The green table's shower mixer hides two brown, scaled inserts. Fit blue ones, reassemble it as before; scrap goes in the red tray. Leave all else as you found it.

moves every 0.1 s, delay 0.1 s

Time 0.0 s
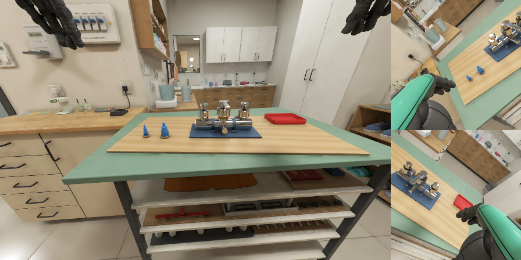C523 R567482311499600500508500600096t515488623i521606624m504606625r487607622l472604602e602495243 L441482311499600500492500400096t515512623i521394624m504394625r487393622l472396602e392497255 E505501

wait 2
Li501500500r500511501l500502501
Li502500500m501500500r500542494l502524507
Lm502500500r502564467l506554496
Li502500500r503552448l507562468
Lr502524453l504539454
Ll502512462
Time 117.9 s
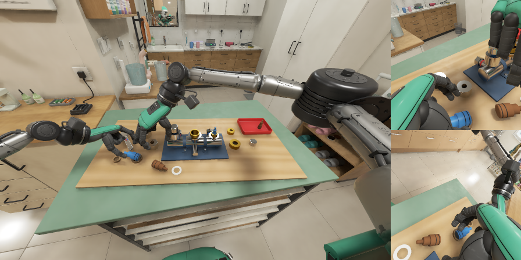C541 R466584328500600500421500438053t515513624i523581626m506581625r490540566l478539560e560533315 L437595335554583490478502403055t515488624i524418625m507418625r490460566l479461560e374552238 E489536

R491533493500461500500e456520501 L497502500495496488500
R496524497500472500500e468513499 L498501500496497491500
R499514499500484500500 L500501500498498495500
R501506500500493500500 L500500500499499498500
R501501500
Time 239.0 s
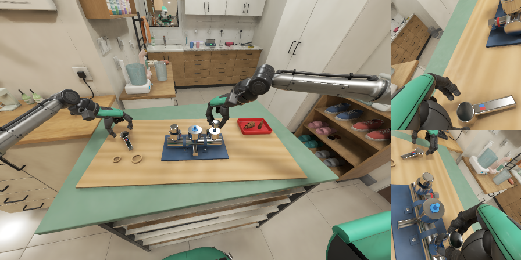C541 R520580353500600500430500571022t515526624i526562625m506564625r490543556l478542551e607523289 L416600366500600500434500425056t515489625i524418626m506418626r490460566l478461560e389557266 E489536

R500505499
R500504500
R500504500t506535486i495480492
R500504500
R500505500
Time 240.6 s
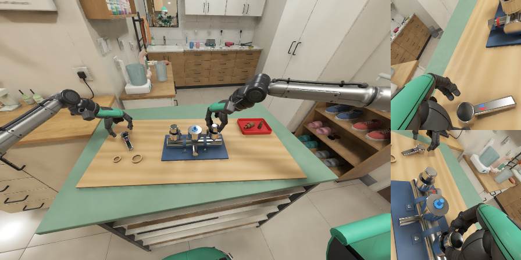C541 R520585354500600501430499571022t514526624i526562625m506564624r490543556l478542551e606525290 L416600366500600500434500425056t515489625i524418626m506418626r490460566l478461560e389557267 E489536

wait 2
R500506498
R500503498
R500500498
R500498498
R500498498
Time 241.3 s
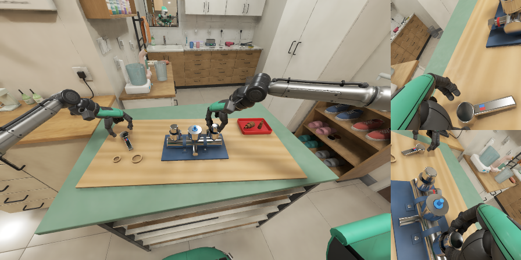C541 R520585353500600500430500571022t514526624i525563626m506564625r490543556l478542551e607525289 L416600366500600500434500425056t515489625i524418626m506418626r490460566l478461560e389557266 E489536

hold
hold
Rt503519495i497489496m500492497 L502510496508499506500t500495500i500504500m500505500e490501486
R500498498500501500500t500499500i500499500m500499500 L505520494515498511500
Ri500501500m500501500 L504521494513499509500t500495500i500505500m500505500
R500499498500501500500t500499500i500501500m500502500 L502513497t500496500i500506500m500505500
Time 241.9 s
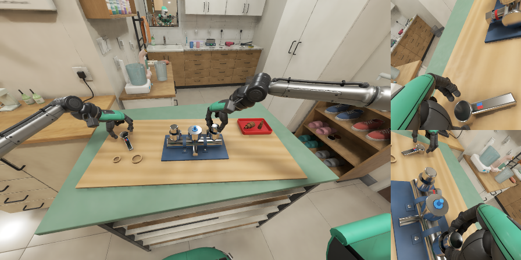C541 R520585353500600500430500572025t514525624i525564626m506565625r490543556l478542551e607525289 L417605365491599512435503424048t515485625i524421626m506422626r490460566l478461560e385558260 E489536

R500499499499501500500t500499500i500502500 L500506500t500496500i500506500m500505500
R500498499499502500500t500497500i500502500m500502500 L500503500t500496500i500506500m500505500
R500487499t501493500i500510499m500508500r500499504l500499503 Lt500496500i500506500m500506500
R501475500t501490500i499514499m500515499r500499503 Lt500496500i500507500m500506500
R510467502501499500500i499511499m500512499r500498507l501498506 Lt500499500i500507500m500501500
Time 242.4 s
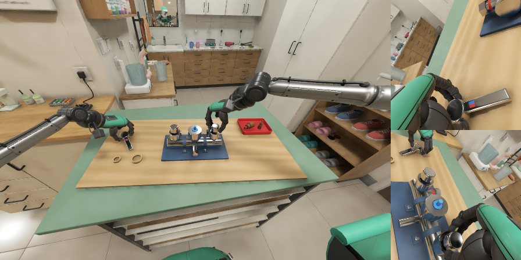C541 R520583353500600499432501573032t514522624i525568626m506570626r490542556l478541551e607524289 L417608365490598514435504424037t515480625i524429626m506429626r490460566l478461560e385559259 E489536

R522468505t500496500i499505500m500504500r500499504l501499504 Lt500492499i499504499m500503499
R538471509l500500503 Lt501477494i498510497m500510496r500500498l501499498
R549477511i499500500r500500502l500500502 Lt503463487i497516494m499516493r500500497
R555482513500499500500r500500502 Lt504462485i498519493m499518492l501500497
R557486513r500500502 Lt504462485i498521493m499520492r500500497l501500498
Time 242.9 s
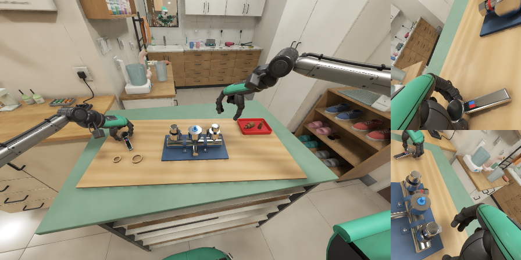C541 R536568357500600500431500573050t515514624i524579625m506579625r490541563l478540558e614526280 L417608365490598514435504424032t515478624i524432626m506431625r490460564l479460558e385559260 E489536

R558489514500499499500r500500502l501500501 L500495500t504463486r500500497l500500498
R558491514 L501488500l500500498
R554495513500499499500 L506472500500501500500r500500497l500500498
R549498511500499500500l500499501 L514458498499502500500
R537501509 L527452497498505499500t504462485r500499497l500499498
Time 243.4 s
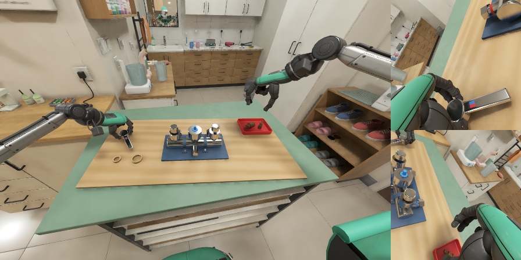C541 R562563363500600500430500571050t515514624i524579625m506579625r490541565l479540559e618529274 L418603365490598514435504424031t515478624i525432625m505431625r490460560l479460555e385558260 E489536

R525503506 L538455495496508499500
R512504503 L546461494495510499500
L550466493495511499500r500499498l500499498e513487522
Re500496499 L554472493495511499500e516488523
L556476492495511499500e520490524
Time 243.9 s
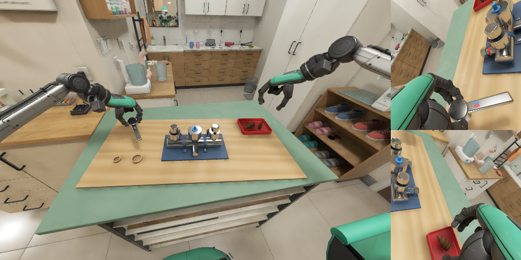C541 R573565365500600500429500571050t515514624i524579625m506579625r490541566l478539560e618530272 L436582362493599510425501434030t515477624i526432626m505432625r490459557l478459552e388551267 E489536

L558479492495511498500t505462485i495521493m501517493r499499499e523493524
L558482492496511498500e525494524
L559486492496511498500e528495524
R500499500 L559487492496511498500e531495524
L560491491495512497500e533495522
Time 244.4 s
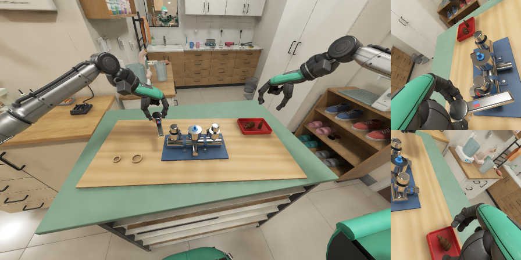C541 R573565365500600500430500571050t515514624i524579625m506579625r490541566l478539560e618529272 L468572357496600503413498451031t515478624i525432626m507432625r490458556l478459551e403547282 E489536

L559495491496511497500
L556500492496510497500
L550505493497509498500
L535510495498507498500
L520512497499505499500
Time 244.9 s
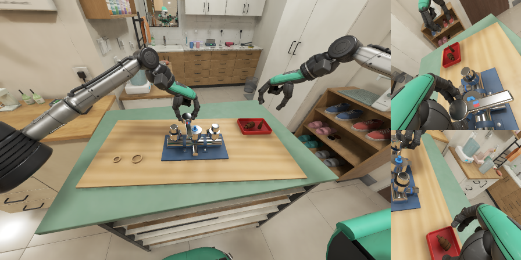C541 R573564365500600500430500571050t515514624i524579625m506579625r490541566l478539560e618529272 L495572353499600496405498468031t516478624i525432626m507432625r490458556l478459551e419547290 E489536

L507509499
hold
hold
hold
hold
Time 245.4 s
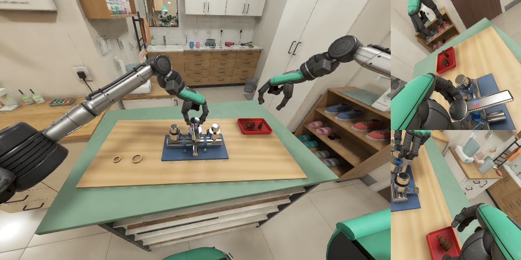C541 R573564365500600500430500571050t515514624i524579625m506579625r490541566l478539560e618529272 L499575353500600495404499470031t516478624i525432626m507432625r490458556l478459551e421548290 E489536

L500501500497501499500
L500503502491504498500
L500504502490505497500
L501504501494504498500
L501505500
L500504500
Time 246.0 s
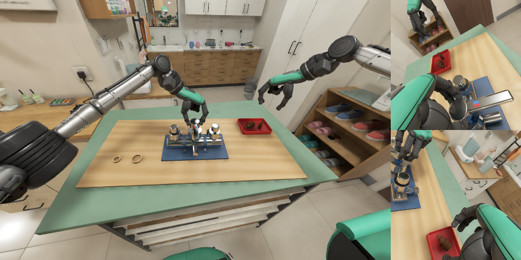C541 R573565365500600500430500571050t515514624i524579625m506579625r490541566l478539560e618529272 L499577353502599485403499476031t516478624i525432626m507432625r490458556l478459551e426549291 E489536

L499505499
L499505499
L500505500
L500505500
L500504499
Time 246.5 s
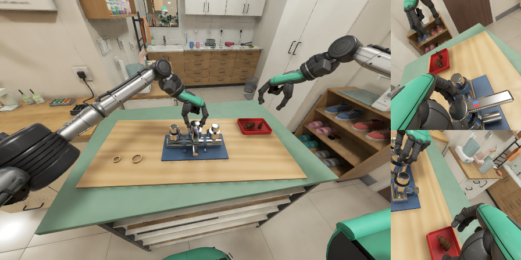C541 R573565365500600500430500571050t515514624i524579625m506579625r490541566l478539560e618529272 L499579353502599485403499476031t516478624i525432626m507432625r490458556l478459551e426550291 E489536

hold
hold
L500504499
L500508499
L500511499t506462485i496522492m499517494r500499500
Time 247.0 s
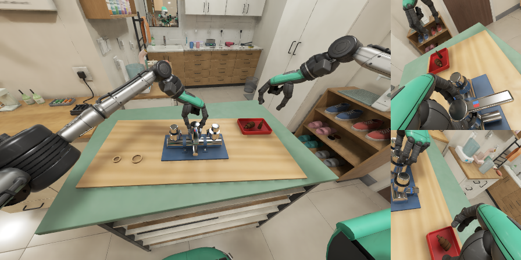C541 R573564365500600500430500571050t515514624i524579625m506579625r490541566l478539560e618529272 L499580353503599485403499476031t515478624i525432626m507432625r490458556l478459551e426550291 E489536

L500513499
L499513499
L499512499t504462485i497520493m499518493
hold
hold
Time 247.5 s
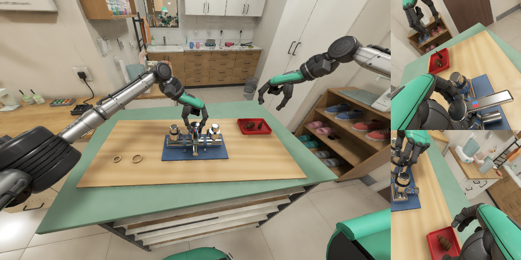C541 R573565365500600500430500571050t515514624i524579625m506579625r490541566l478539560e618529273 L499581354503599486403500476031t515478624i524433625m506433624r490457556l478459551e426551291 E489536

L499507499
L499502500
L499498500
L499495499
L499495499
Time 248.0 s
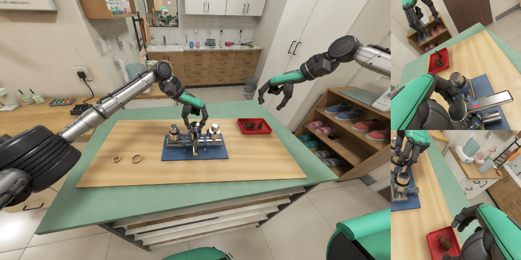C541 R573565365500600500430500571050t515514624i524579625m506579625r490541566l478539560e618529272 L499580353503599485403499476031t515478624i524432625m505432625r490457556l478459551e426550291 E489536

hold
hold
L500499499
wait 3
L500499499500500500500
hold
hold
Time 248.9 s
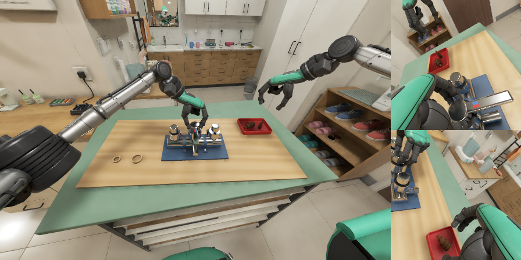C541 R573565365500600500430500571050t515514624i524579625m506579625r490541566l478539560e618529272 L499581353503599485403500476031t515478624i524432625m505433625r490457556l478459551e426551291 E489536

hold
Lt504463487i497519494m500517493
L500497499t502482496i499509498m500508497
L499496499499499501500t500501500i500499500m500500501
L499496499499498501500m500499500
L499496499500498501500t500501500i500499500m500499500
Lt500501500i500499500m500499499
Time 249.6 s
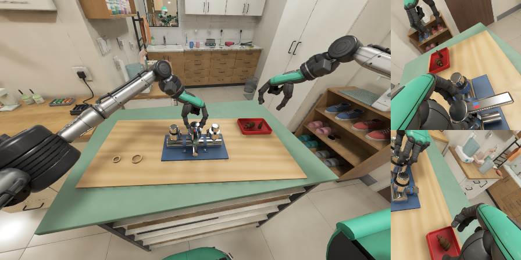C541 R573565365500600500430500571050t515514624i524579625m506579625r490541566l478539560e618529272 L499580353503599485403498474036t514481624i525430626m505430626r490457556l478459551e425550291 E489536

L500497500500499501500t500503500i500497500m500498500
L500491500t501507500i499491500m500491500r500500503l500501503
L498482500500499500500t501510500i499486500m501484500r500502506
L490475498501497500500t501507500i499490500m501489500r500501504l501502506
L479472496501493501500r500502506
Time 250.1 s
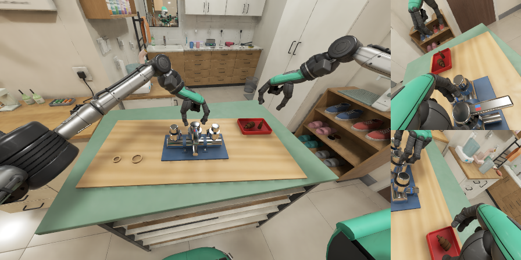C541 R573565365500600500430500571050t515514624i524579625m506579625r490541566l478539560e618529272 L498573353502599485404498472058t515489624i524417626m506416626r490458561l478460555e424548291 E489536

L464476493502487502500l500500503
L452480491502483503500m500501500r500502503l500500502
L446485489503480503500r500500502l500500502e450497476
L445489489503479503500e451496472
L444492489503478502500r500500501e454497469
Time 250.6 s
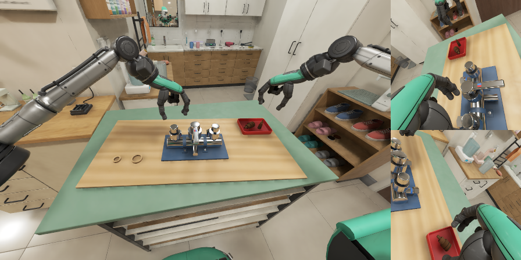C541 R573564365500600500430500571050t515514624i524579625m506579625r490541566l478539560e618529272 L475564349501600491417496445059t515490624i524416626m506416626r490460565l478461559e403546282 E489536

L444494489503479502500e459498467
L444496489503479502500
L445498489503479502500
L448500489502479502500
L454501491502480502500
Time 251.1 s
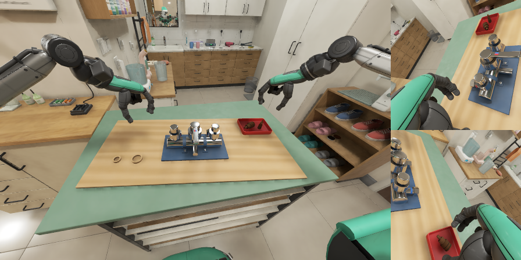C541 R573565365500600500430500571050t515514624i524579625m506579625r490541566l478539560e618529272 L448563344501600497443498418059t515490624i524416626m506416626r490460566l478461559e384545264 E489536

L466504493502484501500
L478505496502490501500
L490504498501495501500
hold
hold
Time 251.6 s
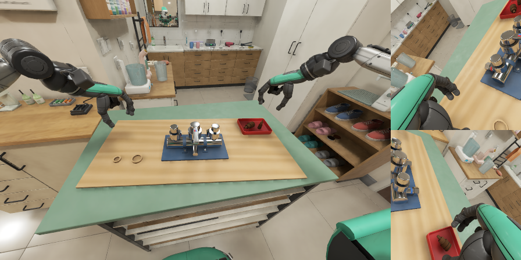C541 R573564365500600500430500571050t515514624i524579625m506579625r490541566l478539560e618529272 L437564342500600500458500409059t515490624i524416626m506416626r490460566l478461559e379545256 E489536

hold
hold
hold
hold
hold
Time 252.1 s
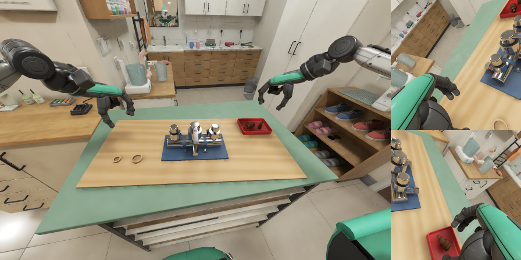C541 R573564365500600500430500571050t515514624i524579625m506579625r490541566l478539560e618529272 L437565342500600500457500409059t515490624i524416626m506416626r490460566l478461559e379545256 E489536

hold
hold
hold
hold
hold
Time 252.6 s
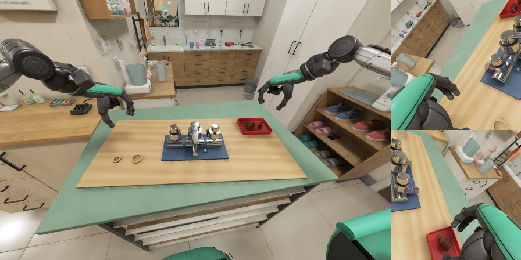C541 R573565365500600500430500571050t515514624i524579625m506579625r490541566l478539560e618529272 L437565342500600500457500410059t515490624i524416626m506416626r490460566l478461559e379545256 E489536

done
